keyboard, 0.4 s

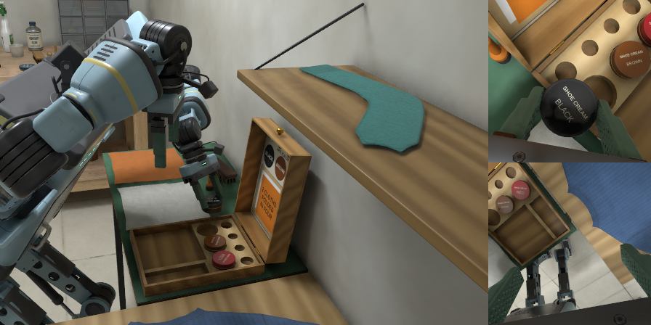R -127 400 856, 0 100 0, -7 0 -100, 110. L -50 709 1184, 40 86 -30, -61 1 -79, 58. Base. Camera 799, 3 44 90, 100 -6 0

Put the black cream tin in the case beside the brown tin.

L> a8 f24 s46 e10 x5
